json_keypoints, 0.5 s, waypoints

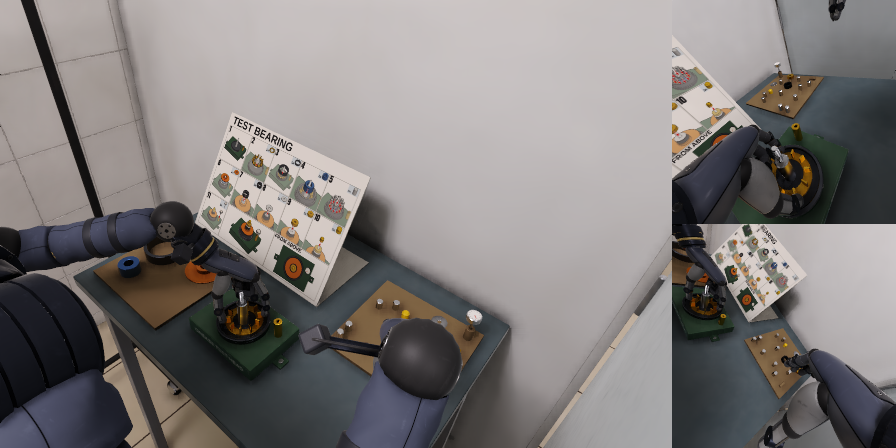R 371 -422 1033, 0 -1 -100, 94 34 0, 96, tips 15 -12 123, 21 106 124, 4 106 125, -13 107 122, -28 104 102. L 443 -100 889, -24 -25 -94, -71 71 -1, 43, tips 15 -8 124, 15 -87 126, 6 -45 63, -11 -43 55, -22 -42 51. Base. Camera 20 -510 1568, 70 37 -62, 51 -86 6
{"right": {"points": [371.0, -421.4, 1153.3, 316.3, -441.6, 1033.4, 425.5, -402.4, 1033.1], "thumb": [15.0, -12.0, 123.1], "index": [21.1, 105.7, 124.2], "middle": [4.0, 106.2, 125.3], "ring": [-12.5, 106.7, 121.6], "little": [-28.2, 104.4, 102.2]}, "left": {"points": [471.9, -70.2, 1001.8, 420.7, -78.1, 889.1, 465.2, -122.3, 889.4], "thumb": [14.9, -8.0, 124.5], "index": [14.9, -86.8, 125.5], "middle": [6.1, -44.7, 62.6], "ring": [-10.5, -42.6, 55.4], "little": [-22.3, -42.3, 50.5]}, "base": [0.0, 0.0, 0.000]}

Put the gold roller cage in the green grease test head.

{"right": {"thumb": [14.9, -11.9, 123.1]}, "left": {"points": [472.7, -67.8, 1020.4, 419.5, -72.3, 907.6, 468.0, -120.8, 907.5], "thumb": [14.6, -4.0, 124.5], "index": [14.7, -90.7, 125.4], "middle": [6.1, -44.7, 62.5], "ring": [-9.8, -42.0, 55.8], "little": [-21.8, -42.3, 50.5]}, "base": [0.1, 0.0, 0.000]}
